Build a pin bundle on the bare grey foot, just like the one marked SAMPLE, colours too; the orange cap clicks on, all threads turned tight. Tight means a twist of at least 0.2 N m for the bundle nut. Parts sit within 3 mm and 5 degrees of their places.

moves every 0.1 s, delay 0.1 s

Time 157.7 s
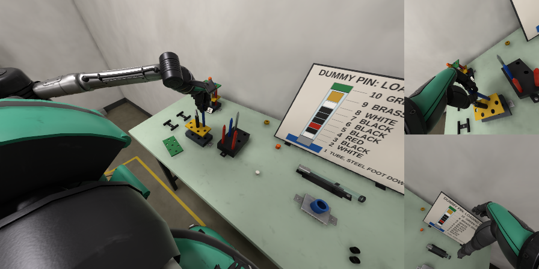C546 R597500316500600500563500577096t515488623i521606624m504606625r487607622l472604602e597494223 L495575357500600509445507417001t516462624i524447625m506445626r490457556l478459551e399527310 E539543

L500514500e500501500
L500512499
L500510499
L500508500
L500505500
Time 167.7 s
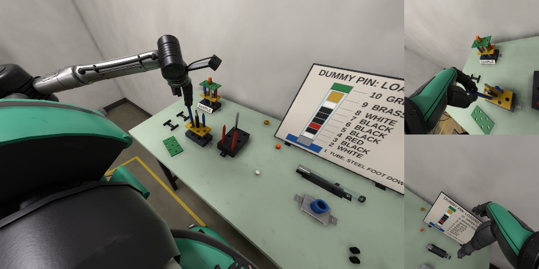C546 R597501316500600500563500577096t515488623i521606624m504606625r487607622l472604602e597495223 L482568356500600500507500400002t516462624i524446625m507444626r490457556l478458551e400527311 E539543

L500499500502500504500
L500499500502500503500
L500500500502500502500
Lt498483493i498506498m499513493
hold
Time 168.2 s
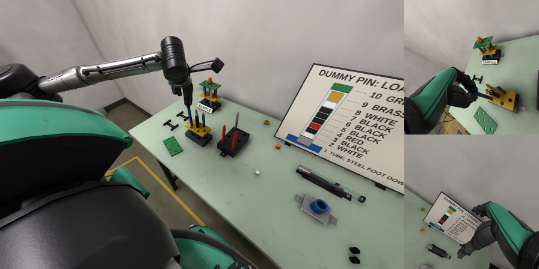C546 R597501316500600500563500577096t515488623i521606624m504606625r487607622l472604602e597495223 L481568356495600504507504400002t516462624i524446625m507444626r490457556l478458551e401527313 E539543

L500499500
hold
hold
L500499500500500501500
L500499500500500503500
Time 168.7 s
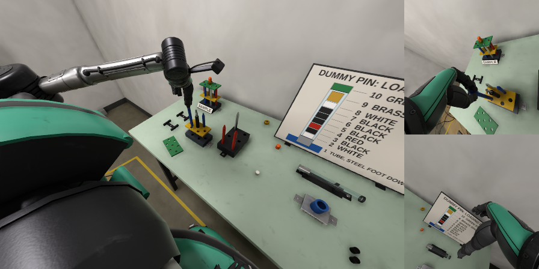C546 R597501316500600500563500577096t515488623i521606624m504606625r487607622l472604602e597495223 L481568356494600504507504400002t516462624i524446625m507444626r490457556l478458551e402527313 E539543

L501500500500500503500
L501500500
L500501500
L500503500
L500505500
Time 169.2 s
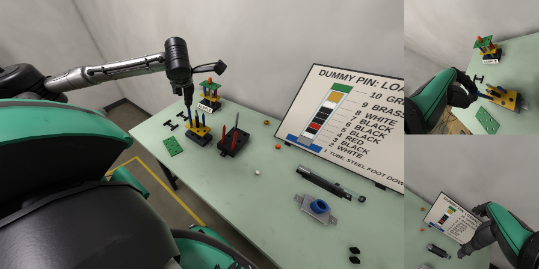C546 R597501316500600500563500577096t515488623i521606624m504606625r487607622l472604602e597495223 L481568357491600504507505400002t516462624i524446625m507444626r490457556l478458551e403528314 E539543

L500505500
L500505500
L500506499
L500504499
hold
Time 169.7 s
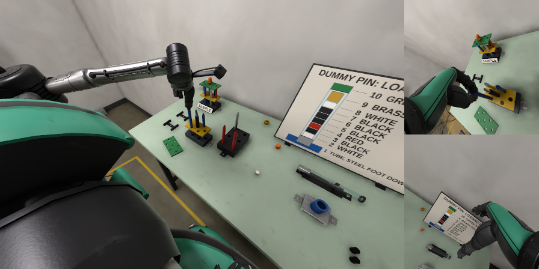C546 R597501316500600500563500577096t515488623i521606624m504606625r487607622l472604602e597495223 L481571357491600504507505400002t516462624i524446625m507444626r490457556l478458551e403528314 E539543

L500500500t497483493i499505498m498514492
hold
hold
L500508499
L500516499
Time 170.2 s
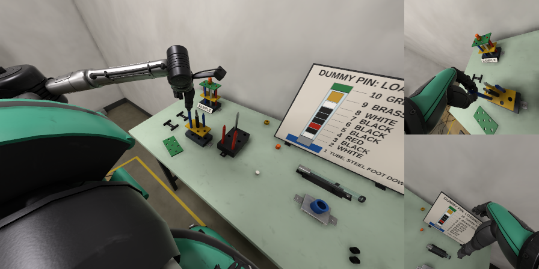C546 R597501316500600500563500577096t515488623i521606624m504606625r487607622l472604602e597495223 L482572357491600504507505400002t515462624i524446625m507444626r490457556l478458551e403528314 E539543

L500519500
L500518500
L500515499
L500511499
L500509500
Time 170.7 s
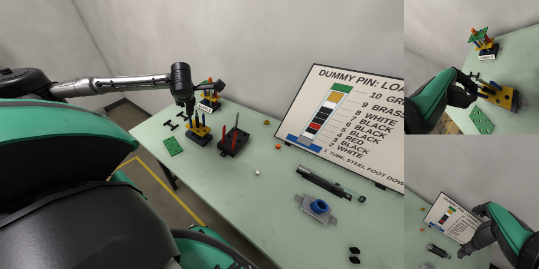C546 R597501316500600500563500577096t515488623i521606624m504606625r487607622l472604602e597495223 L481580356491600504507504400002t515462624i524446625m507444626r490457556l478458551e403529314 E539543

L500509500
hold
L500501500
hold
hold
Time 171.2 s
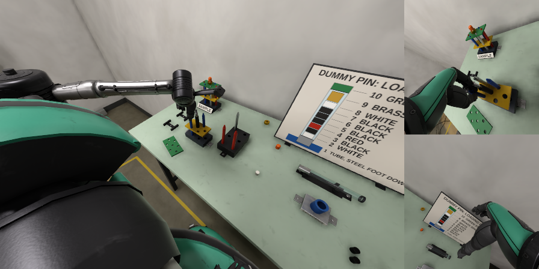C546 R597501316500600500563500577096t515488623i521606624m504606625r487607622l472604602e597495223 L482584356491600504507505400002t515462624i524446625m507444626r490457556l478458551e403529314 E539543

Lt499492497i499502499m499508496
Lt500499500i500501500m500501500
Lt500501500i500499500m500499500
Lt500501500i500498500m500498500
Lt500502500i500497500m500498500
Lt500503500i500497500m500498500
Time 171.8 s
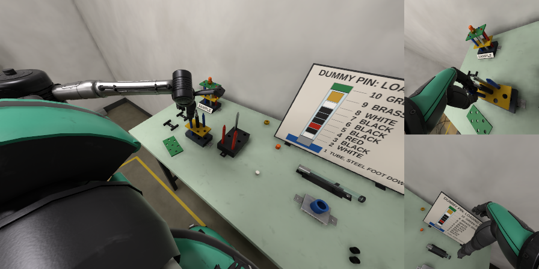C546 R597501316500600500563500577096t515488623i521606624m504606625r487607622l472604602e597495223 L482584356491600504507504400006t515464624i524444625m506442626r490457556l478458551e403529314 E539543

Lt500505500i500494500m500495499r500502504l501502502
Lt500503500i500495500m500497499r500501504l501503503
Lr500502507l500501504
Ll500501503
Lr500500504
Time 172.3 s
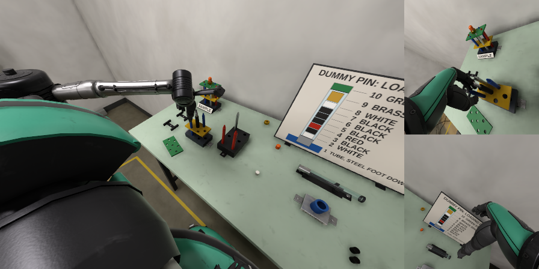C546 R597501316500600500563500577096t515488623i521606624m504606625r487607622l472604602e597495223 L482584356491600504507505400015t515468624i524438625m507438625r490459561l478461555e403529314 E539543

Lr500500502l500500502
Lr500500502l501500502
hold
Lr500500502l501500502
L500494500t500504500i500496500m500496500
L500484500l500500502
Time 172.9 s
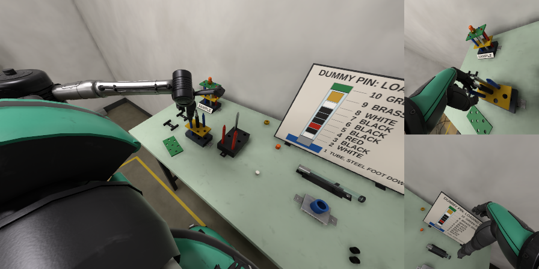C546 R597501316500600500563500577096t515488623i521606624m504606625r487607622l472604602e597495223 L482584356491600504507505400015t515468624i524438625m507438625r490459565l479461558e403529314 E539543

L500472500500501500500
L501464499499502500500
L506466499499505500500
L512476500499510500500
L517488501499514500500
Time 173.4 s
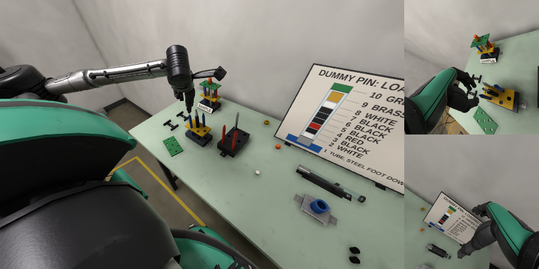C546 R597501316500600500563500577096t515488623i521606624m504606625r487607622l472604602e597495223 L483570356492600504503504400023t515472624i524434625m507434625r490459566l479461560e403528314 E539543

L521495502499517500500
L522499501499519499500
L522500501499519499500
L522499501499518499500
L523499501499518499500
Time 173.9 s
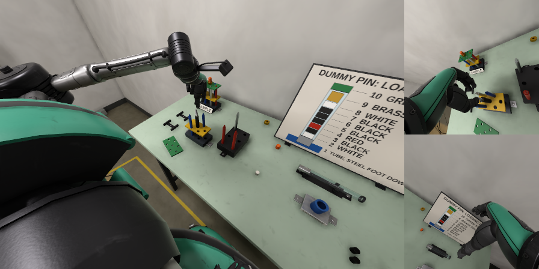C546 R597501316500600500563500577096t515488623i521606624m504606625r487607622l472604602e597495223 L493567357493600504473502404023t515472624i524434625m507434625r490459566l479461560e405528316 E539543

L522499502499519499500
L522500501499519499500
L522500501499518498500
L522500501499518498500e507498507
L522500501499518499500
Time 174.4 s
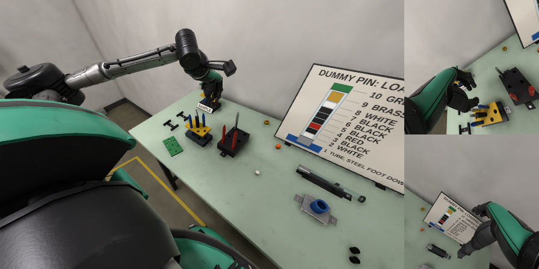C546 R597501316500600500563500577096t515488623i521606624m504606625r487607622l472604602e597495223 L506567357496600503442500419023t515472624i524434625m507434625r490459566l479461560e410530320 E539543

L522498502499519499500
L522499502499519499500
L522500501499518499500
L522500501499518499500
L522500501499518499500
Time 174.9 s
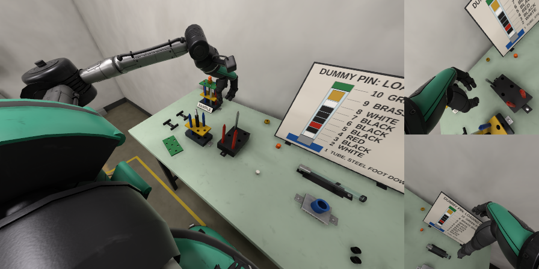C546 R597500316500600500563500577096t515488623i521606624m504606625r487607622l472604602e597494223 L517566358498600502418499443023t515472624i524434625m507434625r490459566l479461560e416529324 E539543

L522499501499518499500
L522499502499518499500
L520504502499517499500
L515513501499513499500
L509519500500508499500
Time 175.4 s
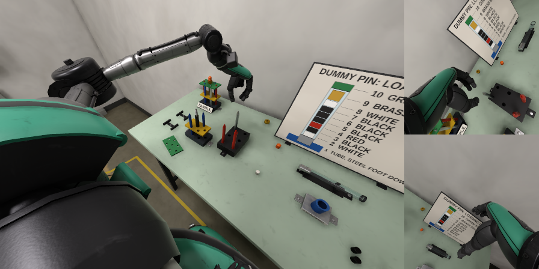C546 R597500316500600500563500577096t515488623i521606624m504606625r487607622l472604602e597494223 L529567358499600500404499473023t515472624i524434625m507434625r490459566l479461560e426531329 E539543

L503521500
L500516500
L499508500500500500500
hold
hold
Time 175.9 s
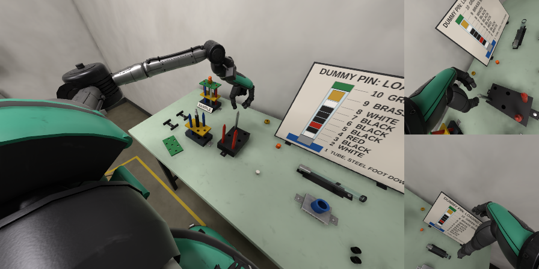C546 R597500316500600500563500577096t515488623i521606624m504606625r487607622l472604602e597494223 L531575359500600500402500481023t515472624i524434625m507434625r490459566l479461560e428534330 E539543

hold
hold
L499506500
L498513499
L498518499
L499518500
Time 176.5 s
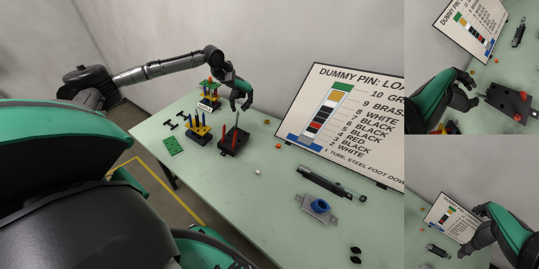C546 R597500316500600500563500577096t515488623i521606624m504606625r487607622l472604602e597494223 L531580358500600500402500481023t515472624i524434625m507434625r490459566l479461560e427535329 E539543

L499517500
L500513500
L500507500
L500502500
hold
